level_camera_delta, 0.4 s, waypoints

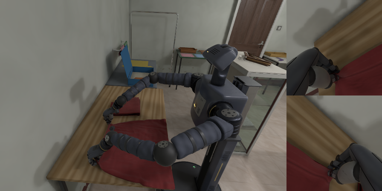R -237 784 933, 0 100 0, -100 0 1, 0, tips 16 39 125, 22 51 126, 4 47 125, -13 47 121, -27 49 109. L -242 785 597, 0 100 0, 100 0 -1, 0, tips 12 -42 124, 22 -50 126, 2 -51 126, -12 -47 122, -28 -49 109. Base. Camera 1607, 2 50 87, 100 -4 0

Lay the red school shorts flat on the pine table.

R485508505500500500500t505541477i496474488m502489493r500500500l500500500 L481507505t509461477i496524487m503513493l500500500 B500500500
